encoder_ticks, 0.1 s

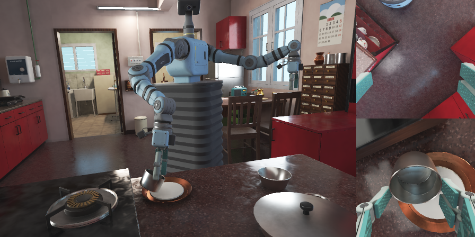R joints -14 64 68 55 -63 -42, 228 -639 88, 0 -26 -97, -45 86 -23, 74. L joints 69 0 46 0 -115 0, 552 212 307, 0 0 -100, 0 100 0, 120. Torso joints 466. Camera 677 -1218 421, -52 83 -20, 85 52 -4
1890,2772,2821,2669,1334,1573,74,2827,2048,2573,2047,744,2049,120,466

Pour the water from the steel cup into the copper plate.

1916,2734,2856,2548,1277,1594,62,2827,2048,2573,2048,744,2048,120,466
